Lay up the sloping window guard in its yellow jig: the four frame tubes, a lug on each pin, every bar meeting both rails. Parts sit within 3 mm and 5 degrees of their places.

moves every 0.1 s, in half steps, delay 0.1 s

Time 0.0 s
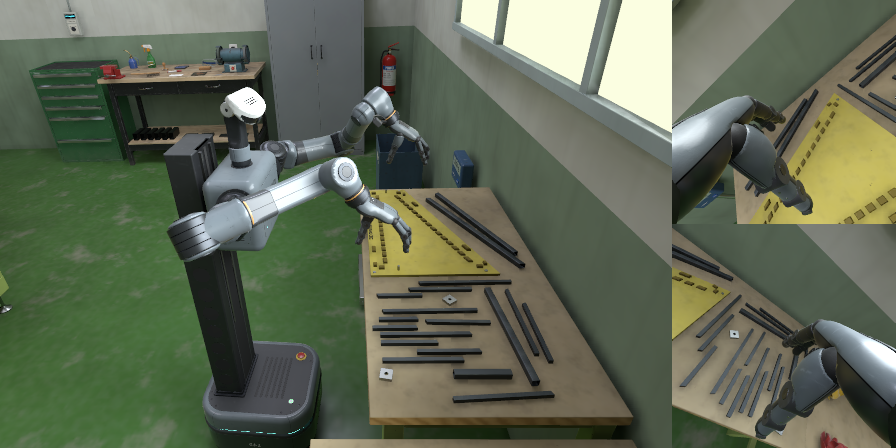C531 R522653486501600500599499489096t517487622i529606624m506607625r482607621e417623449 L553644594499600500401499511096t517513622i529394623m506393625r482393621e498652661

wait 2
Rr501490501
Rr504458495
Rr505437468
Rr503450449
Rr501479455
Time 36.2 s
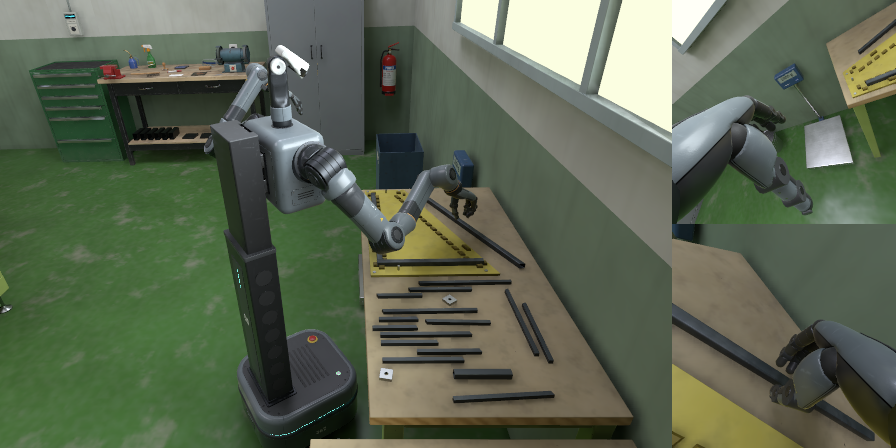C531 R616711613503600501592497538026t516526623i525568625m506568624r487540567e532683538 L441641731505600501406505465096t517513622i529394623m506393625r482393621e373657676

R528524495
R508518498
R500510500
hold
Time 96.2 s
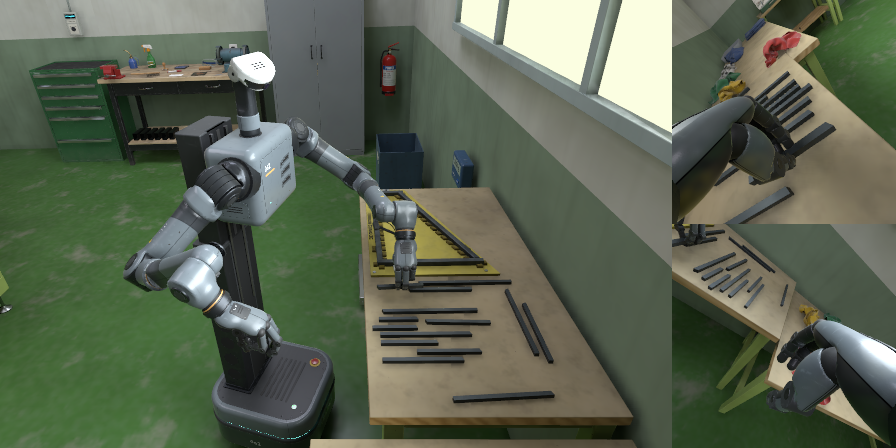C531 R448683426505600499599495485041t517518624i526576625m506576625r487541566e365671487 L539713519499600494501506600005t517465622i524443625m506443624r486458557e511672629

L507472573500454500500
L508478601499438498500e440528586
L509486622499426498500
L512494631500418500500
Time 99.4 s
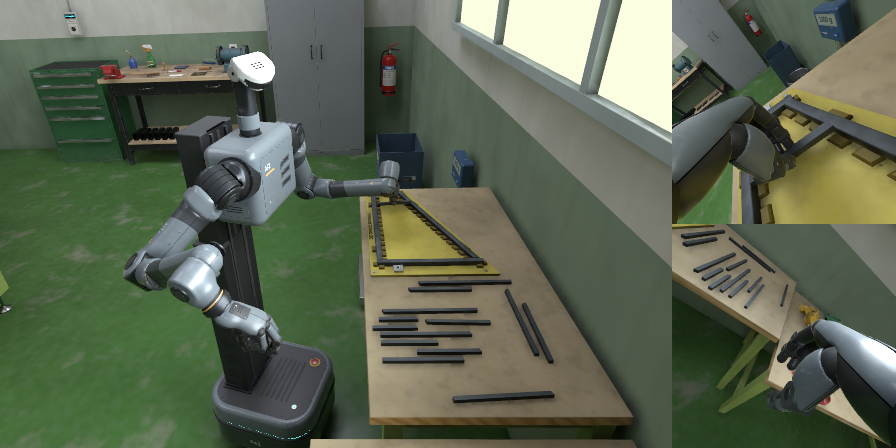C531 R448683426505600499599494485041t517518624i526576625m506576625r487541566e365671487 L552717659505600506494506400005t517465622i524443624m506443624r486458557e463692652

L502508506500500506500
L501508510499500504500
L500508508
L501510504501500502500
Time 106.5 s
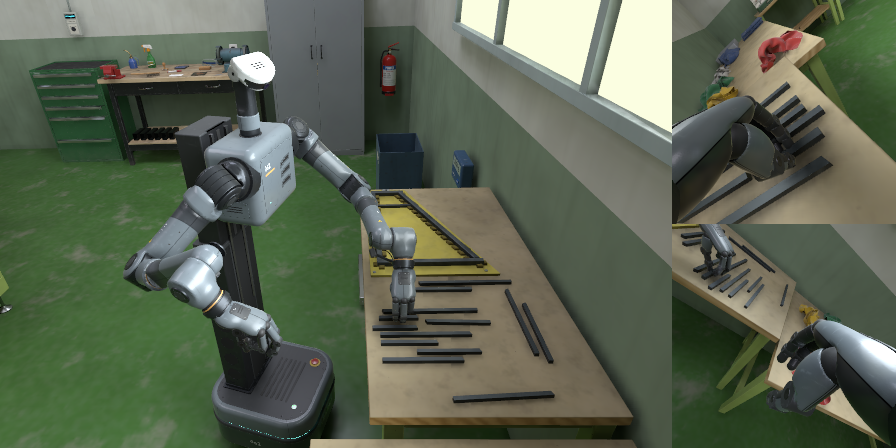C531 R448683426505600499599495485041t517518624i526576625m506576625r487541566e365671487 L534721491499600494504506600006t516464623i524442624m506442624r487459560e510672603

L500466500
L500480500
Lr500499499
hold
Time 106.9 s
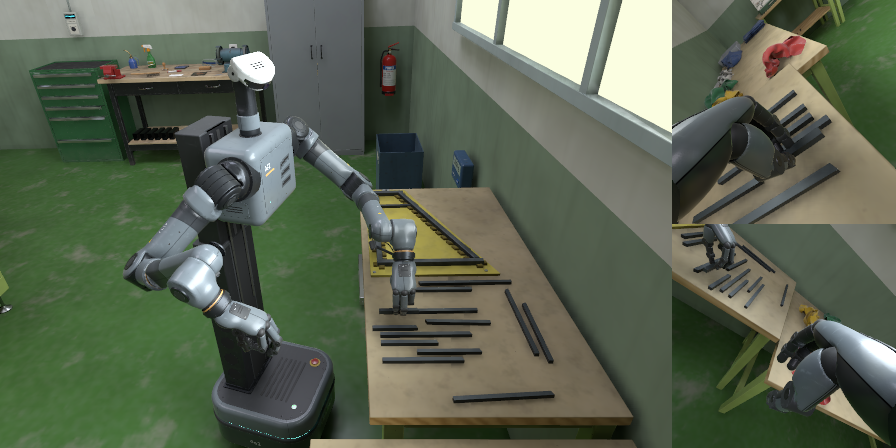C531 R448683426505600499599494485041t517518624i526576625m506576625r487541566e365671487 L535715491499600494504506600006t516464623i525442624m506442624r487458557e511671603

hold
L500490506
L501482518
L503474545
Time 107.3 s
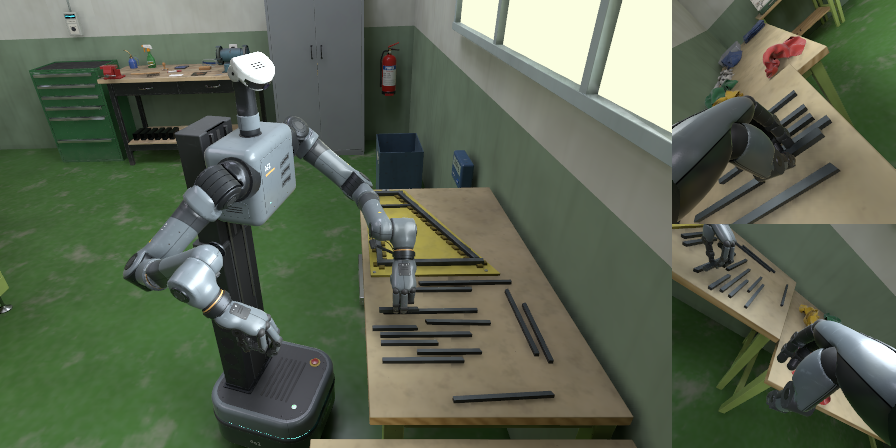C531 R448683426505600499599495485041t517518624i526576625m506576625r487541566e365671487 L535714493499600494504506600006t516464623i525442624m506442624r486458557e511671605

L507470573
L510476601
L509486622
L510494634502500499500
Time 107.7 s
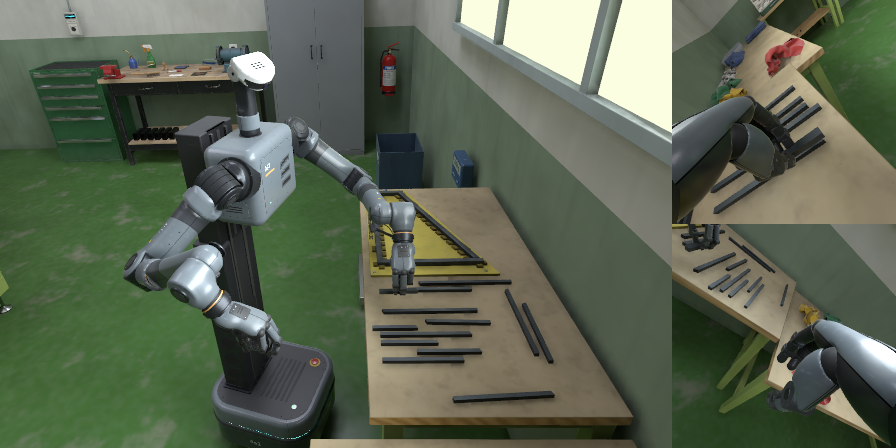C531 R448683426505600499599495485041t517518624i526576625m506576625r487541566e365671487 L536709513499600494503506600006t516464623i524442624m506442624r486458557e511673624

L510498634
L510500634502502499500
L512500631
L512500633
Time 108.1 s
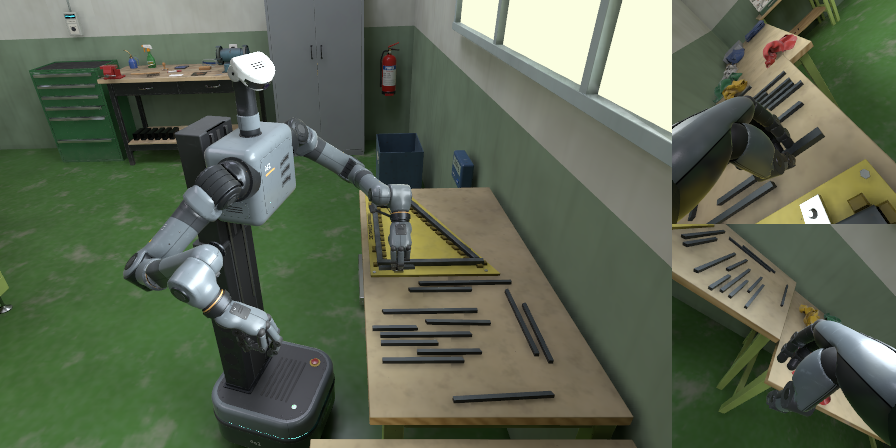C531 R448683426506600499599494485041t517518624i526576625m506576625r487541566e365671487 L539709542500600494504506600006t516464623i524442624m506442624r486458557e505671649

L510500634502500499500
L510500632
L510500634500502500500
L512500633500502500500
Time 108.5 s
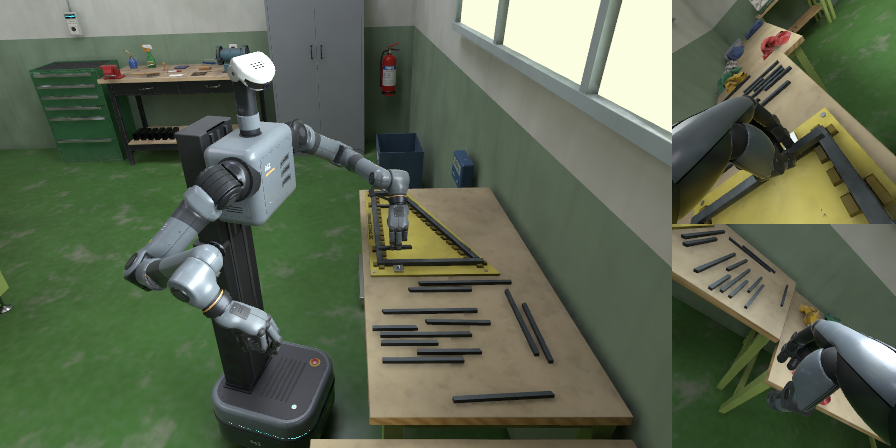C531 R448683426506600499599494485041t517518624i526576625m506576625r487541566e365671487 L540709567501600494504506600005t516464623i524442624m506442624r486458557e497664666

L512500633
L512498633502500499500
L511500636
L510500634
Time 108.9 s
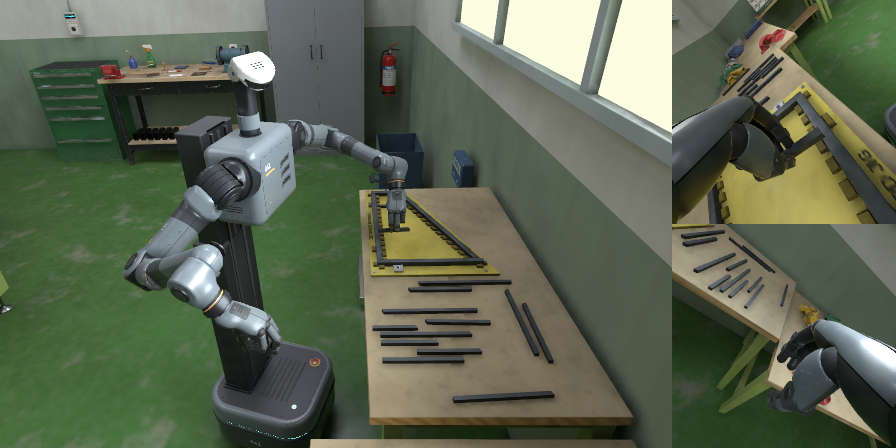C531 R448683426506600499599494485041t517518624i526576625m506576625r487541566e365671487 L543709599502600494504506600005t516464623i524442624m506442624r486458557e481648684

L512500633502502499500
L512500633
L513500635
L512500633e468484513
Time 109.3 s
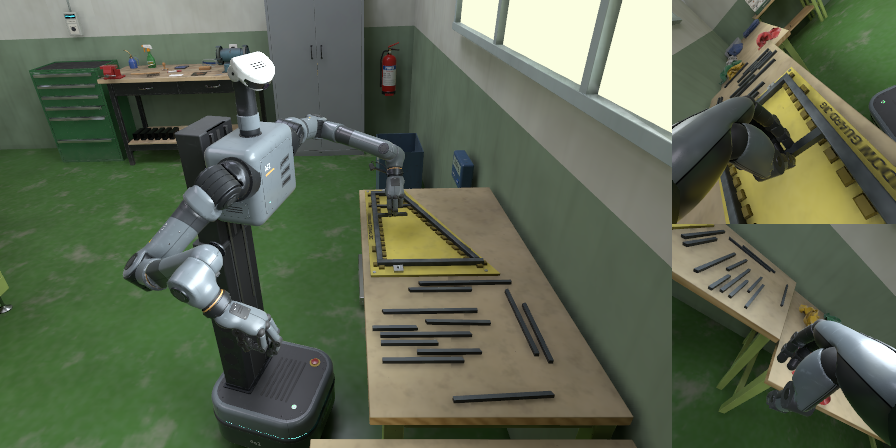C531 R448683426506600499599494485041t517518624i526576625m506576625r487541566e365671487 L545709628502600494505506600005t516464623i524442624m506442624r486458557e470642689

L513500635e477488508
L511498636e485498504
L511500636502500499500e494500502
L510504626e504502499
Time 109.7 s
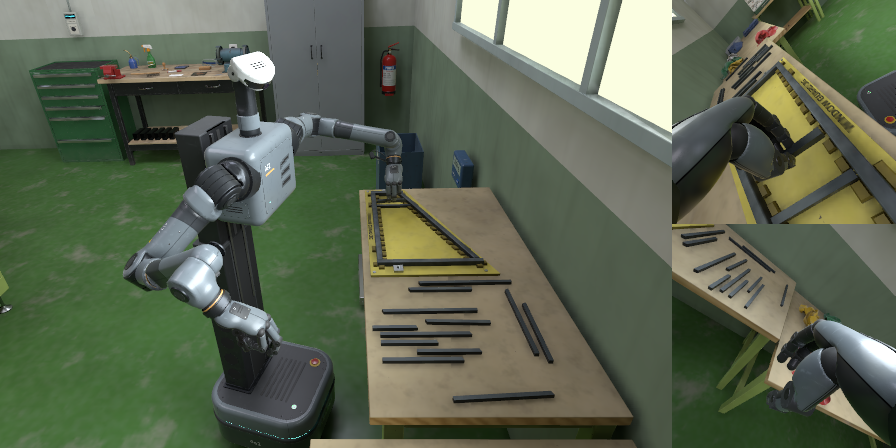C531 R448683426506600499599494485041t517518624i526576625m506576625r487541566e365671487 L547709656503600494505506600005t516464623i524442624m506442624r486458557e466641691

L510506615e509508496
L508512587500500500500e515510494
L505516557
L502514531
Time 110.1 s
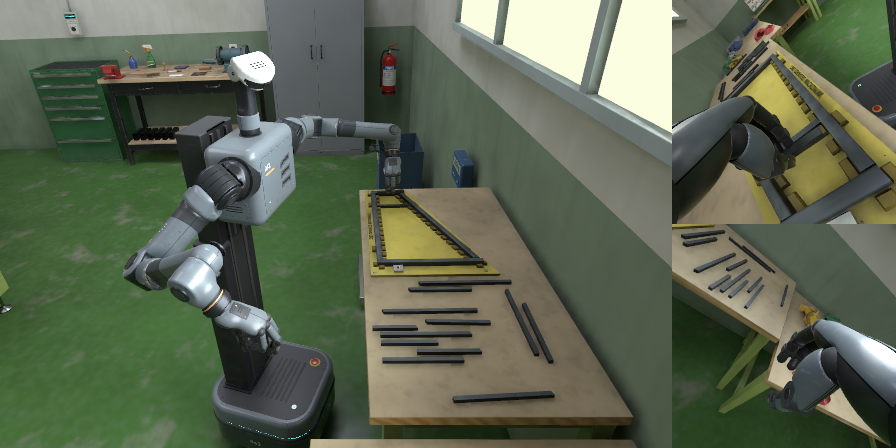C531 R448683426505600499599494485041t517518624i526576625m506576625r487541566e365671487 L549711675503600493505506600005t516464623i524442624m506442624r486458557e469643690

L501510510
hold
hold
hold
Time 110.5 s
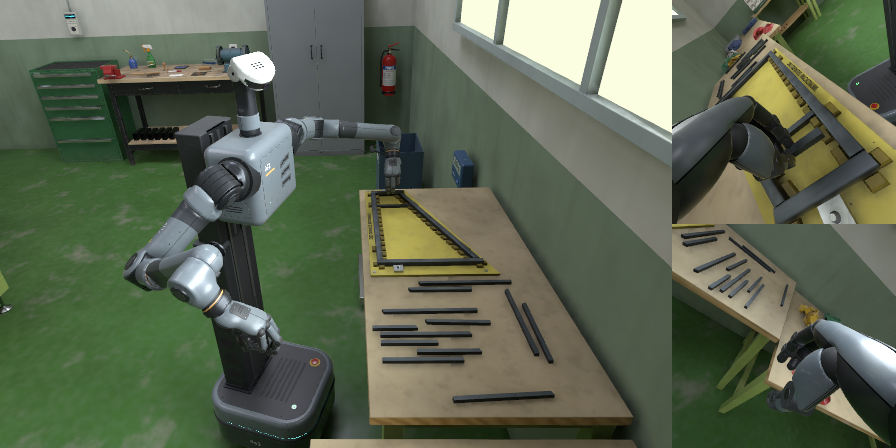C531 R448683426505600499599494485041t517518624i526576625m506576625r487541566e365671487 L549712677503600494505506600005t516464623i524442624m506442624r486458557e470644689

L498512499501500496500
L495524497500500492500
L491520498
L492510500
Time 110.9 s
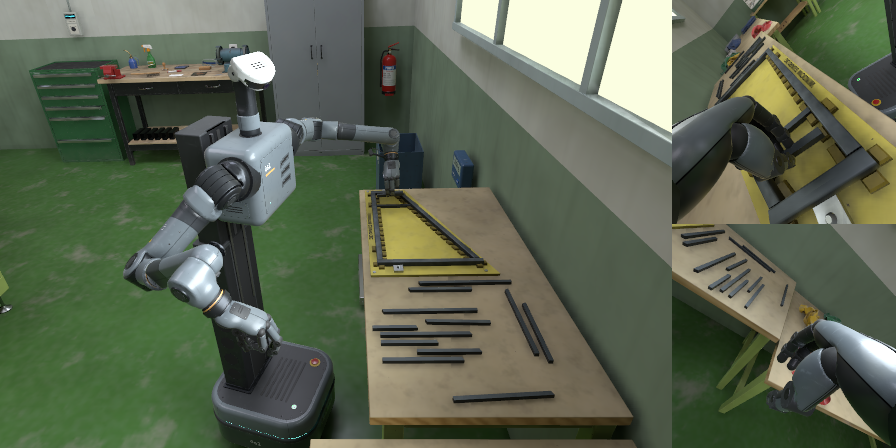C531 R448683426505600499599495485041t517518624i526576625m506576625r487541566e365671487 L548716676507600494505506600005t516464623i524442624m506442624r486458557e467646689

L496508501500500506500
L501508502499500511500
L503508505501500510500
L502510508
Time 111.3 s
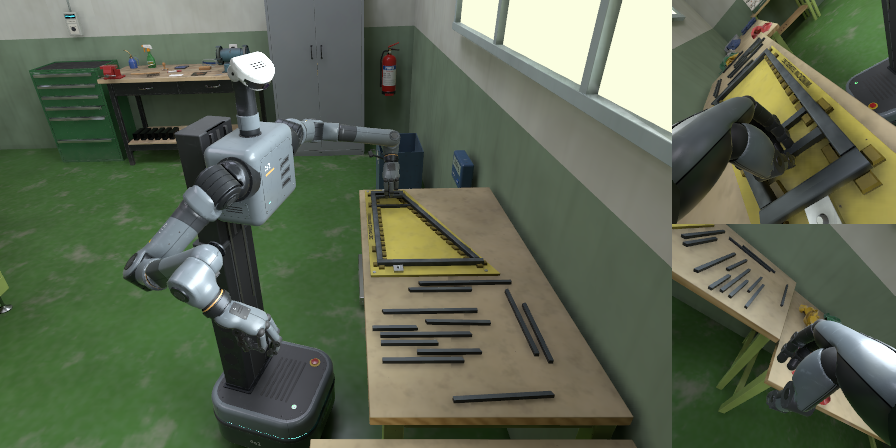C531 R448683426505600499599494485041t517518624i526576625m506576625r487541566e365671487 L548718677502600493505506600005t516464623i524442624m506442624r486458557e469646689

L502510508501500502500
L499510504501500502500
L501508502
L500506500
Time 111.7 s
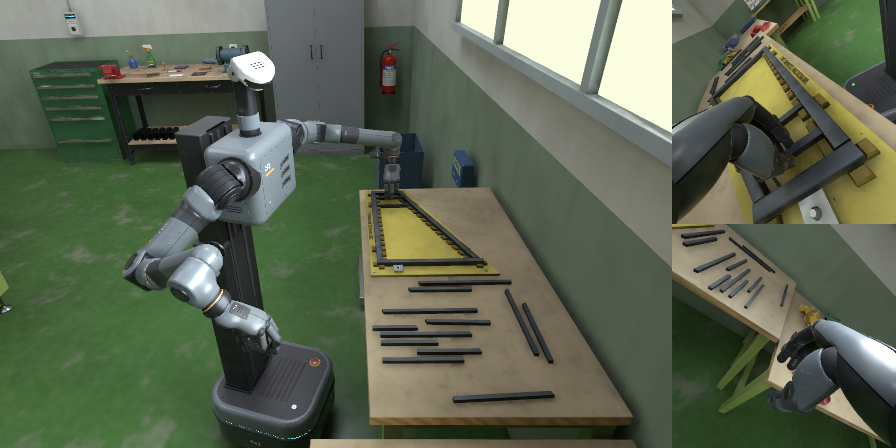C531 R448683426505600499599494485041t517518624i526576625m506576625r487541566e365671487 L548720678499600494505506600005t516464623i524442624m506442624r486458557e472648687

hold
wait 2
L500502500t503481493i499510496m500509496
Lt501500500i500501500m500501500
L500498500t500501500i500499500m500499500
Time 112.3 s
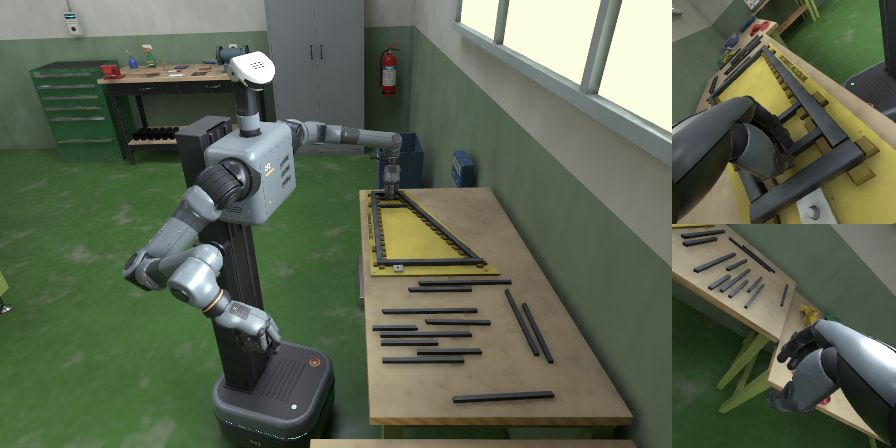C531 R448683426505600499599494485041t517518624i526576625m506576625r487541566e365671487 L548721678499600494505506600007t516465624i525441625m506442624r486458557e472649687

L500496500t500501500i500498500m500498500
L500482500t500501500i500498500m500498500
L499466498t500502500i500498500m500498500
L501452489t500504500i500497500m500497500r500501504e494470510
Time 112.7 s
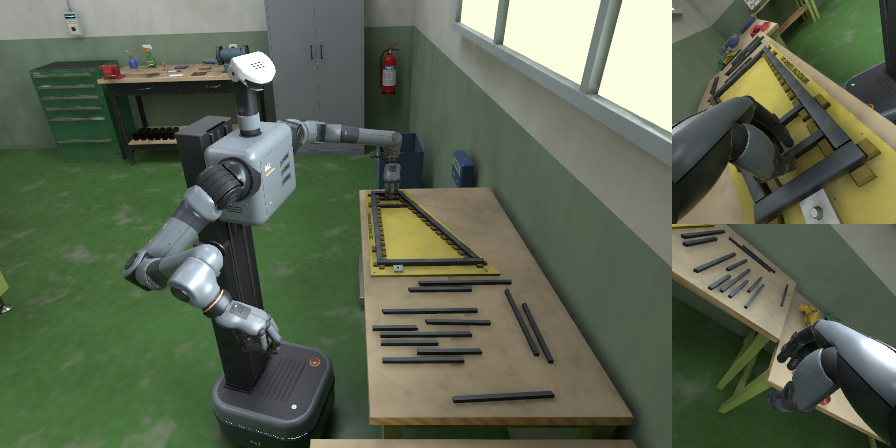C531 R448683426505600499599495485041t517518624i526576625m506576625r487541566e365671487 L548717678500600494505506600012t516467624i525439625m506439625r486458557e471647688

L502448477r500501505e494468510
L507460448m500498500r500501505e498478507
L513478418i500499500r500501505
L516492395r500501505
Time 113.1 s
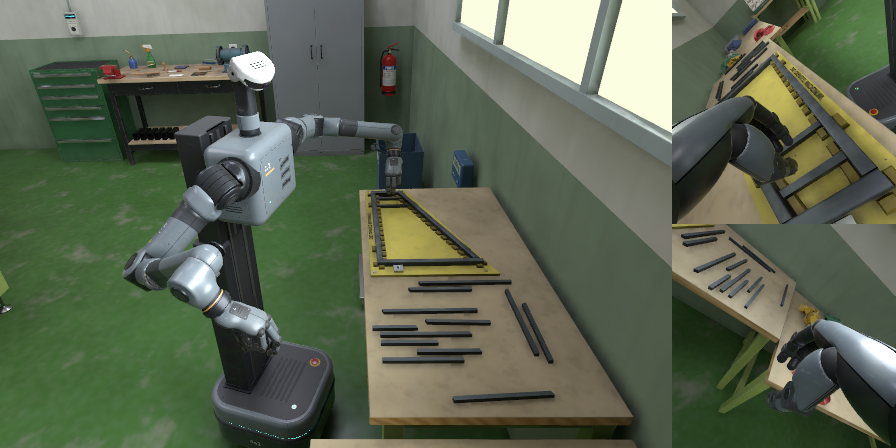C531 R448683426506600499599494485041t517518624i526576625m506576625r487541566e365671487 L549709670499600494505506600018t516471624i525437625m506437624r487459562e470642689

L518496379
L518500373e524510489
L520500371e533514485
L520500373e539520482
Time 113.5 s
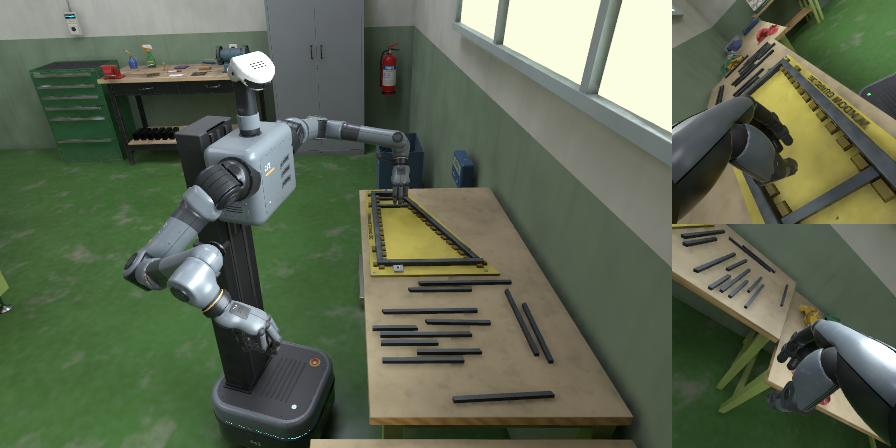C531 R448683426505600499599494485041t517518624i526576625m506576625r487541566e365671487 L553709644499600495505505600018t516471624i525436625m506436624r487460566e474643688

L520500373498498499500e543526476
L520498373
L520498371
L520500371
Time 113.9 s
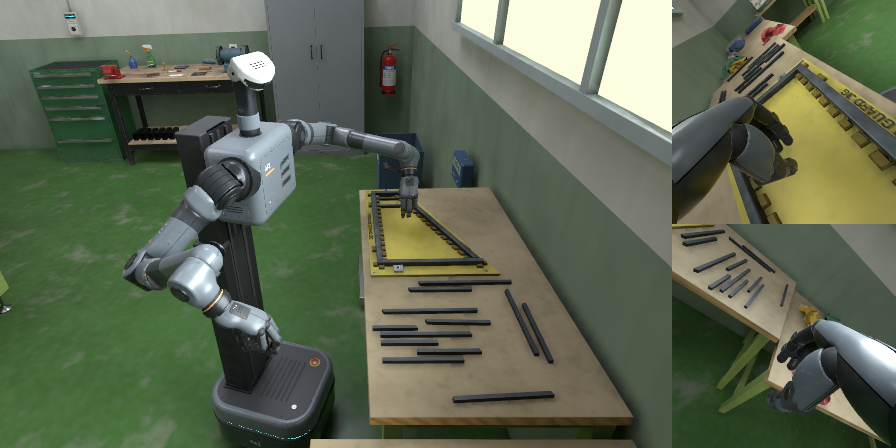C531 R448683426505600499599495485041t517518624i526576625m506576625r487541566e365671487 L558709616499600494504506600018t516471624i525436625m506436624r487460566e483649683

L520500373
L520500373
L520500371
L520500373
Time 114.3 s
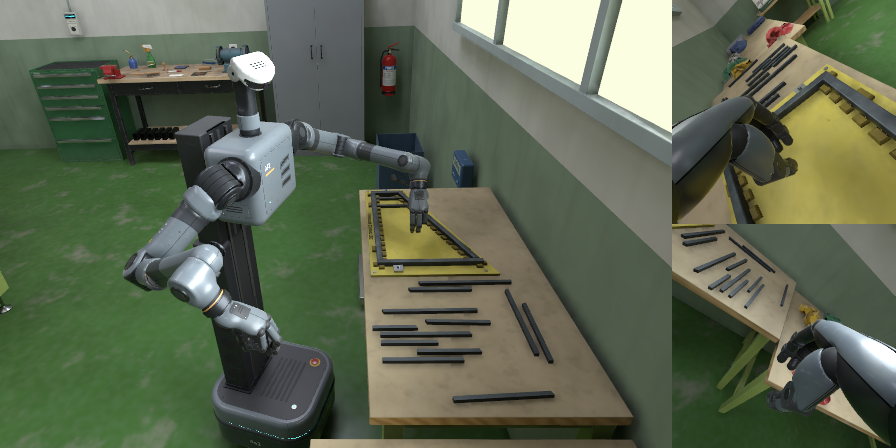C531 R448683426505600499599495485041t517518624i526576625m506576625r487541566e365671487 L562709588499600494505506600018t516471624i525436625m506436624r487460566e496657671

L522500370
L520500371
L520500373
L520500373500498500500
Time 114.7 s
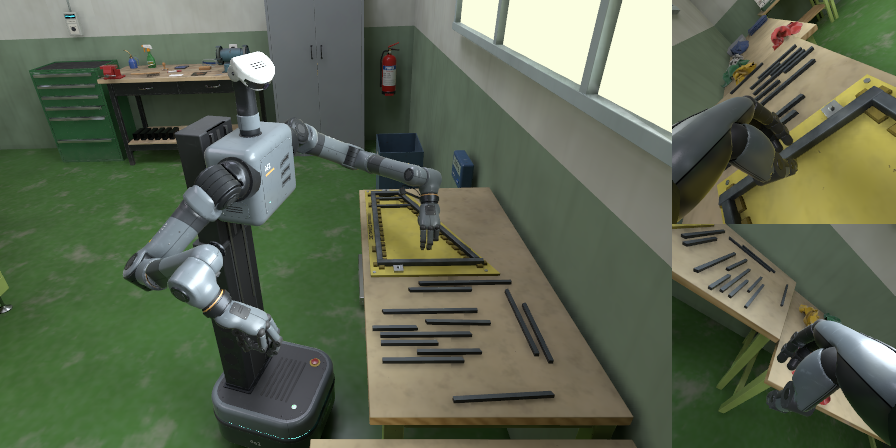C531 R448683426505600499599495485041t517518624i526576625m506576625r487541566e365671487 L567709557499600494505506600018t516471624i525436625m506436624r487460566e511664648

L520502373
L518510379
L517516392
L512526418
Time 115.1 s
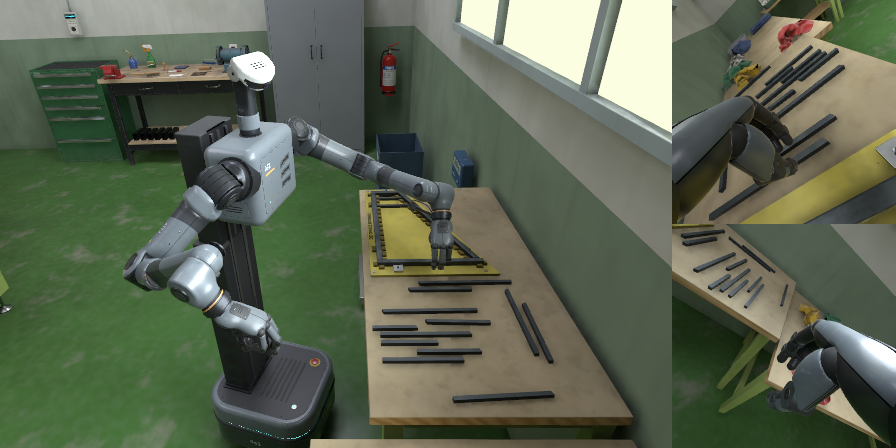C531 R448683426505600499599495485041t517518624i526576625m506576625r487541566e365671487 L571710531498600495504505600018t516471624i525436625m506436624r487460566e518663625

L507532448
L504530476
L504520493
L502512499
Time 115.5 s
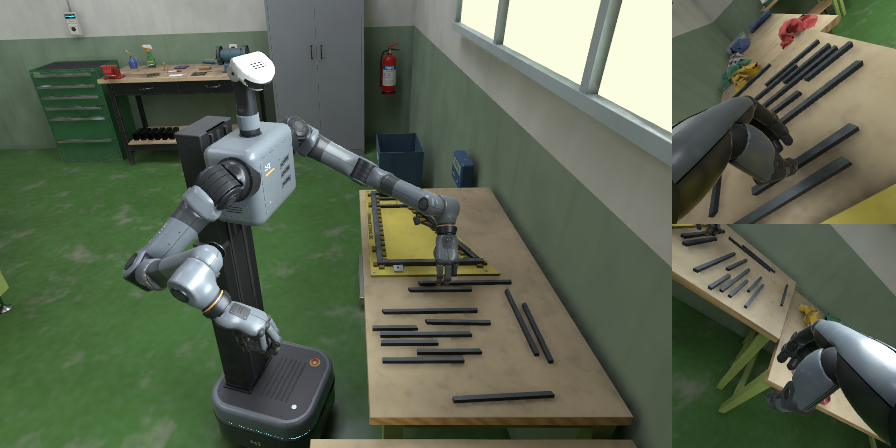C531 R448683426505600499599494485041t517518624i526576625m506576625r487541566e365671487 L572716523499600495504505600018t516471624i525436625m506436624r487460566e518664616

hold
hold
hold
L501510502
L501520502
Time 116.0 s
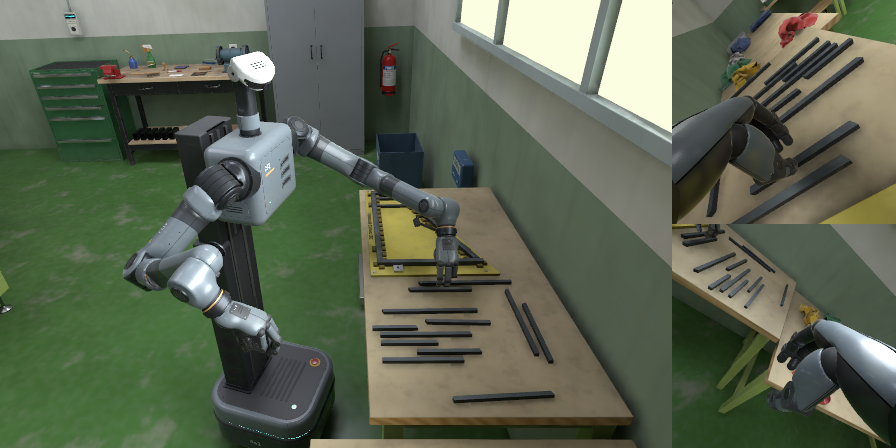C531 R448683426505600499599494485041t517518624i526576625m506576625r487541566e365671487 L572716523499600494504506600018t516471624i525436625m506436624r487460566e518664616

L498526501
L499526498
L500524500
L500520500
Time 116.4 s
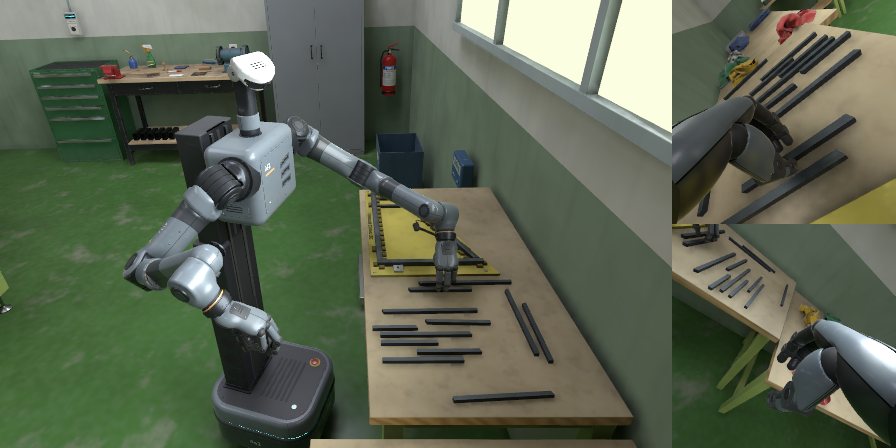C531 R448683426505600499599494485041t517518624i526576625m506576625r487541566e365671487 L572722523499600494504506600018t516471624i525436625m506436624r487460566e517665615

L500512500
hold
hold
Lt501501500
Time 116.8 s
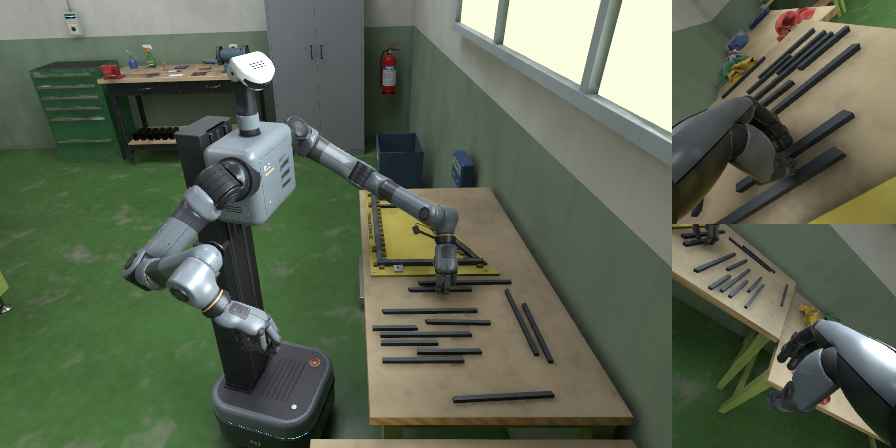C531 R447683426506600499599494485041t517518624i526576625m506576625r487541566e365671487 L572724523499600495504505600017t516470624i525436625m506436624r487460566e517666614

Lt501497500i500503500m500503500
L501504502498502501500t500495500i500505500m500505500
Li500505500m500505500
L500504500t500495500i499506500m500505500
Lt500495500i500499500m500499500
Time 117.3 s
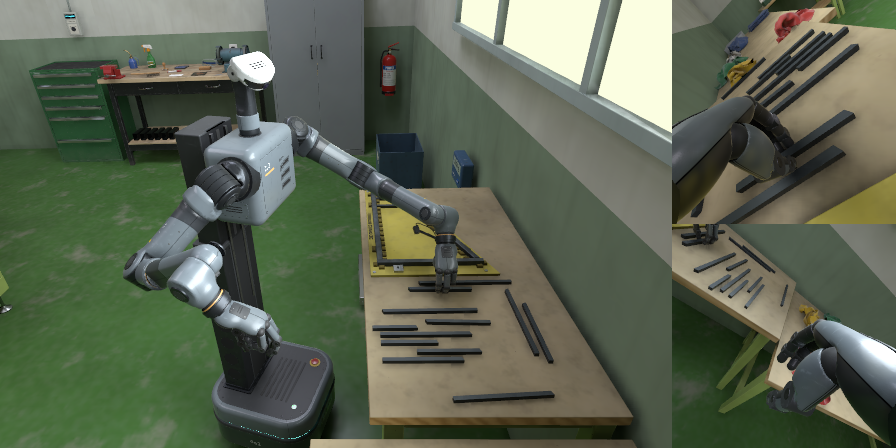C531 R447683426506600499599494485041t517518624i526576625m506576625r487541566e365671487 L572723524499600494505506600010t516467624i525441625m506441625r487460566e517666614

Lt501492498i500504499m500503499
L500504500t503478492i499510496m500510495r500500498
Lt505467483i499518492m500517491r500500497
L499502498t505464481i498519491m500518490r500500497
L499498498i498520491m500518490r500500497
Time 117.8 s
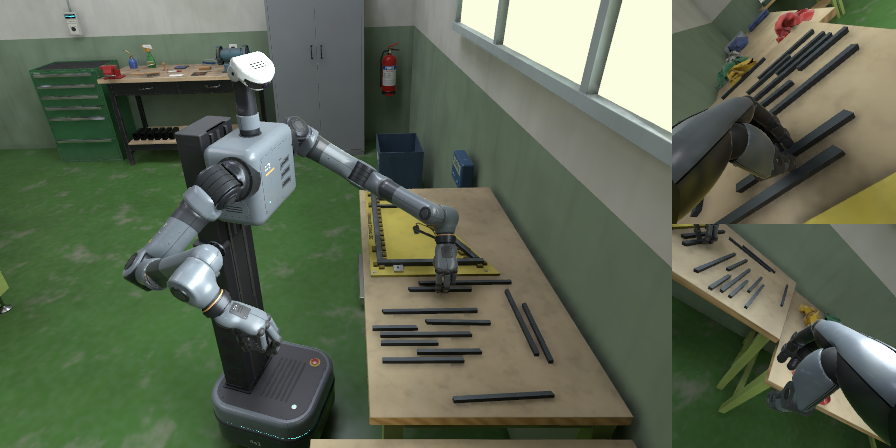C531 R448683426505600499599494485041t517518624i526576625m506576625r487541566e365671487 L572724524499600494505506600006t516464623i524442624m506442624r487460564e517666614

L499490498r500500497
L500478500r500500497
L500466500r500500497
L500464500
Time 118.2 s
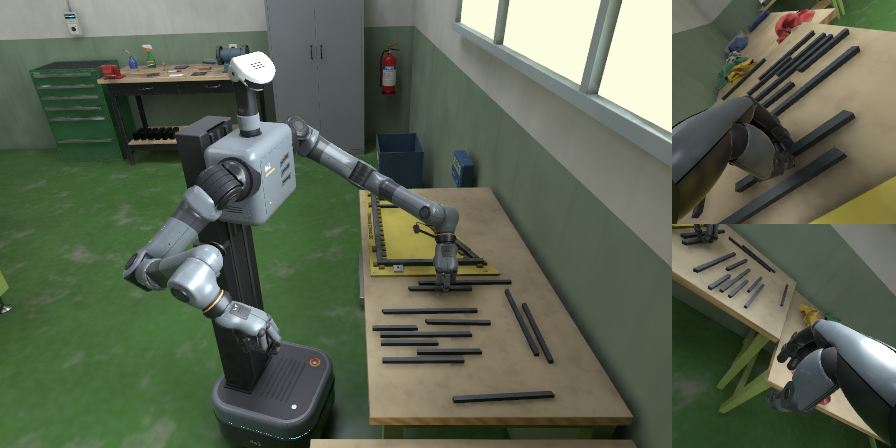C531 R448683426505600499599495485041t517518624i526576625m506576625r487541566e365671487 L572721523499600494505506600005t516464623i524442624m506442624r487460560e517665616

L500466500t506465482r500499498e509486510
L500478500
hold
L501500502r500499499
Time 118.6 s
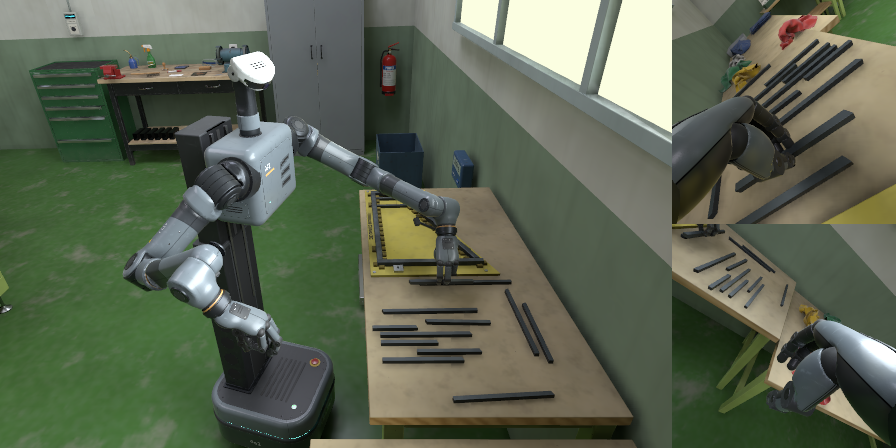C531 R448683426505600499599495485041t517518624i526576625m506576625r487541566e365671487 L572716523499600494505506600005t516464623i524442624m506442624r487459558e518663617

hold
hold
hold
L499488504500496500500
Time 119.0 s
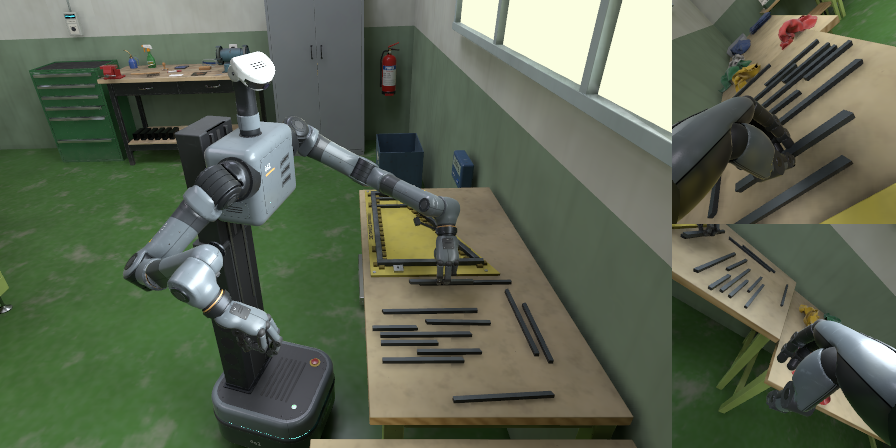C531 R448683426505600499599495485041t517518624i526576625m506576625r487541566e365671487 L572716523499600494505506600005t516464623i524442624m506442624r487458557e518663617

L497480513500488500500
L496472532499472498500
L493468552500454500500
L490474573500438500500
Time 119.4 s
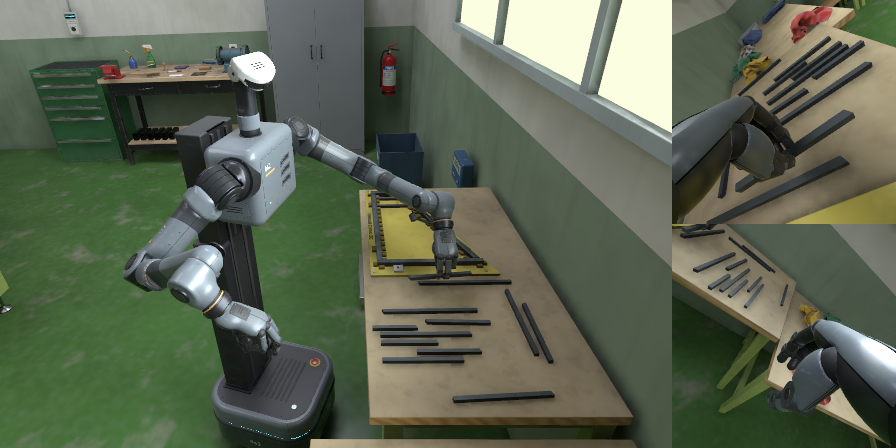C531 R448683426505600499599495485041t517518624i526576625m506576625r487541566e365671487 L572711528500600494489506599005t516464623i524442624m506442624r487458557e517664623

L488486586498426499500
L485494591498418499500
L485498591498416501500
L487500592500414500500
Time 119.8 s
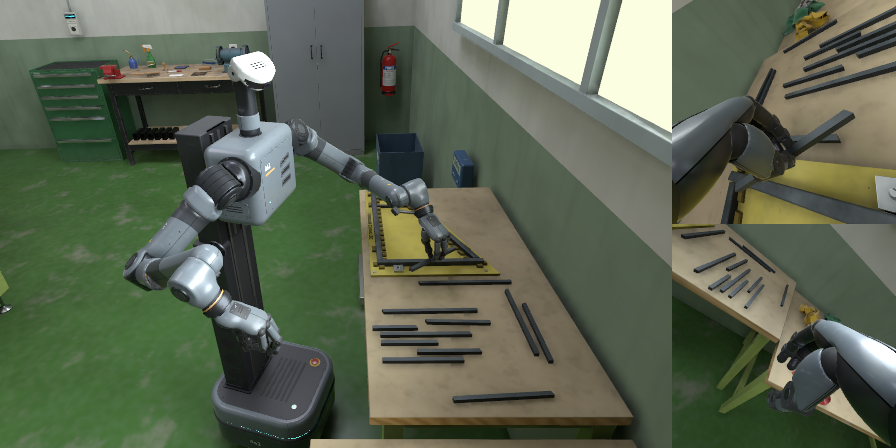C531 R448683426505600499599495485041t517518624i526576625m506576625r487541566e365671487 L569709549505600494432507573005t516464623i524442624m506442624r487458557e503674646

L487500592500416500500
L487500592500416500500
L489500592500416500500
L488502594500414500500
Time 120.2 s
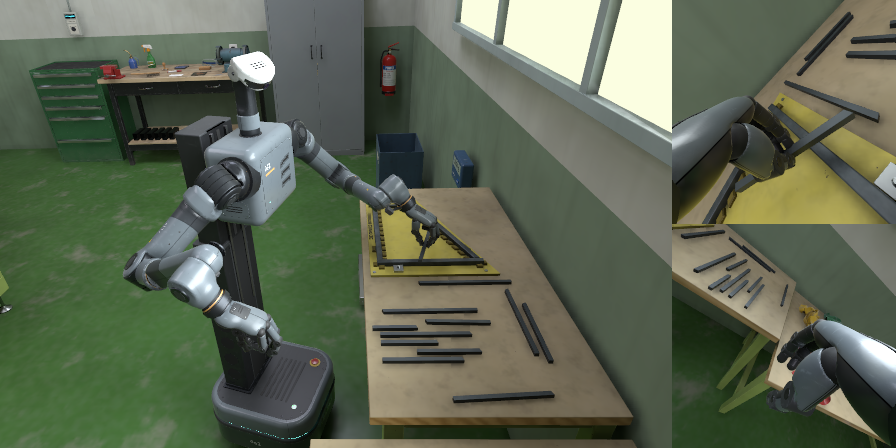C531 R448683426505600499599495485041t517518624i526576625m506576625r487541566e365671487 L566708570508600497402508518005t516464623i524442624m506442624r487458557e491682650

L487502592500414500500
L487502592501414502500
L489502592501416502500
L488502594501414502500e485518475
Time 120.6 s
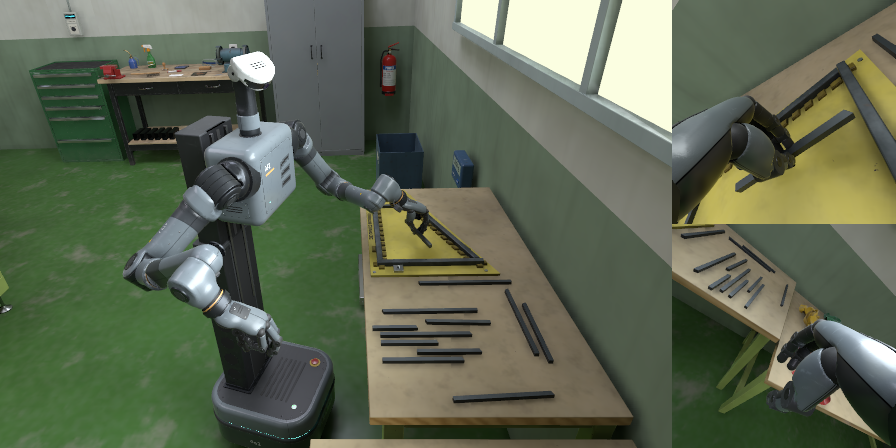C531 R448683426505600499599494485041t517518624i526576625m506576625r487541566e365671487 L563708590509600501411508456005t516464623i524442624m506442624r487458557e483688647

L487504592501418502500e489514474
L490502579501428502500
L493500566499438502500e476532432
L492500562499440502500e457546385
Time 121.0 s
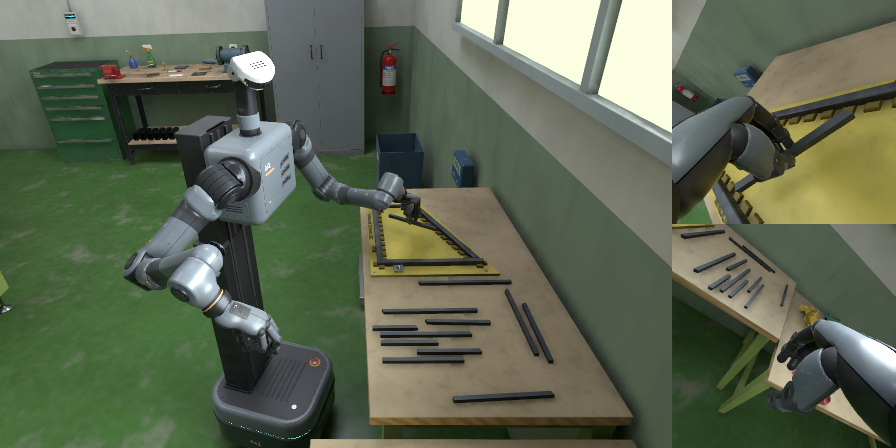C531 R448683426505600499599494485041t517518624i526576625m506576625r487541566e365671487 L562708608508600503447507416005t516464623i524442624m506442624r487458557e479692639

L487510570501436502500e458536366
L485516570501434504500e477514382
L488522555499448504500e495500419
L493524535501466504500e501498456
